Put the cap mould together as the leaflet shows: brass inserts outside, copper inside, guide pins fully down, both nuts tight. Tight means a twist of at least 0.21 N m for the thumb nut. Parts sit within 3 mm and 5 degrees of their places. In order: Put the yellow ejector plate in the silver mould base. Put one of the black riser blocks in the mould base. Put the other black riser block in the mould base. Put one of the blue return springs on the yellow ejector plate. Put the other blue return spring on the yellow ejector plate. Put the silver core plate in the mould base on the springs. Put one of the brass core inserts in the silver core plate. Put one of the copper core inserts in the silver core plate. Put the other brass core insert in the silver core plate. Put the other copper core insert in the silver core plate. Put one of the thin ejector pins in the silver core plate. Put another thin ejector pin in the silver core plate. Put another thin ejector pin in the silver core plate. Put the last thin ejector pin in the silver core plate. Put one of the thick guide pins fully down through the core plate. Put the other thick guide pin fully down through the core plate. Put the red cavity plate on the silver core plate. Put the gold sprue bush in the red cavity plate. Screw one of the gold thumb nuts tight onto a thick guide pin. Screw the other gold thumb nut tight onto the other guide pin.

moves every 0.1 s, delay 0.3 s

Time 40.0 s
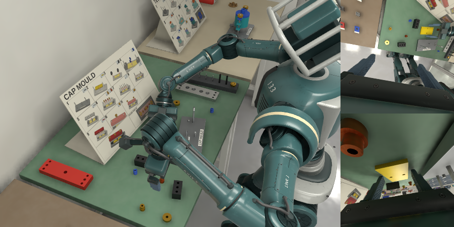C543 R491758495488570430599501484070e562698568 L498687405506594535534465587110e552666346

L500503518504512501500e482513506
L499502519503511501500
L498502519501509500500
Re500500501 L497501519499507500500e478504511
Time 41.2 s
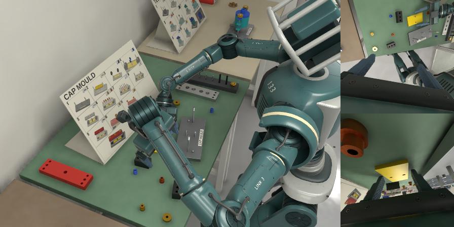C543 R491758495488570430599500484070e562698568 L496690425519593533560463571110e529675357

L496493506492499504500e493479511
L496493504492499504500e495482509
L496492503492498504500e497481508
L496493502493498504500e499482507
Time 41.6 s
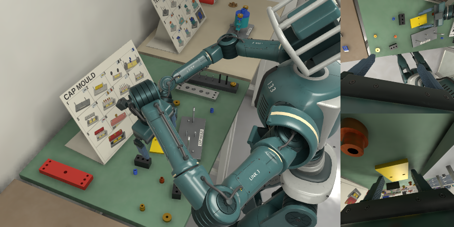C543 R491758495488570430599501484070e562697568 L494688429515596523561473574110e525668362

L496492500493497504500e500483506
L496493499494497504500e501485505
L497493498495497504500e502486504
L498494498495498503500e502488503
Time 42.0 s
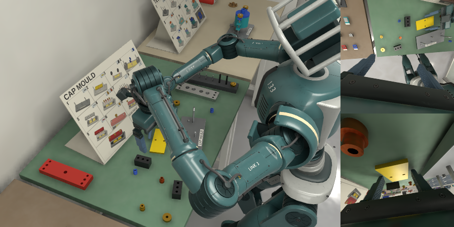C543 R491758495488570430599501484070e562698568 L493685431509599512561485578110e523660365

L498494498496498503500e502489503
L498495498497498502500e502491503
L498496498497498502500e502493502
L499497498e501494502
